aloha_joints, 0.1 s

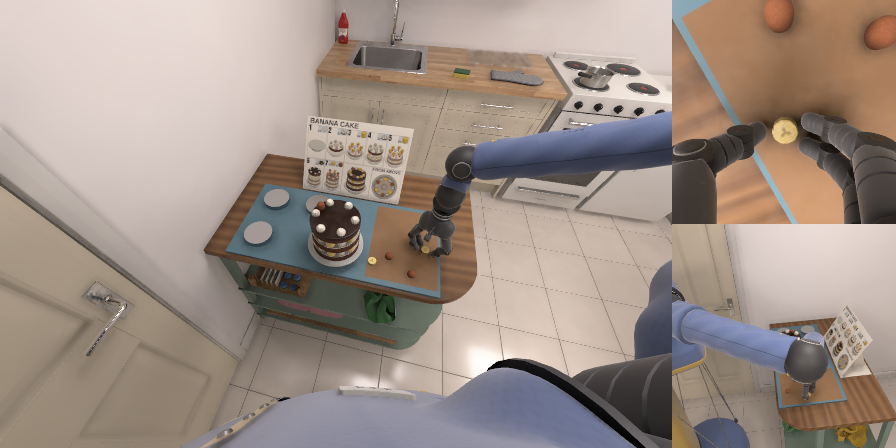R joints 93 59 -124 114 -61 -11 101, 598 -403 855, -1 -1 -100, 75 66 -1, 36, tips 0 -30 176, 15 28 178, -15 28 178. Torso joints 827. Base. Head -8 51. Camera 131 -19 1636, 62 -8 -78, -14 -99 0
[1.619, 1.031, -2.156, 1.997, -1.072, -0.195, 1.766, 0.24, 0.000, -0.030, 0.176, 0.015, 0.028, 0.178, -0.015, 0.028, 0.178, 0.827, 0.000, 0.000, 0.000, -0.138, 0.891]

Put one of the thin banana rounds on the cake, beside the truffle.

[1.619, 1.031, -2.156, 1.997, -1.072, -0.195, 1.765, 0.11, 0.000, -0.020, 0.176, 0.015, 0.017, 0.178, -0.015, 0.019, 0.178, 0.827, 0.000, 0.000, 0.000, -0.138, 0.891]
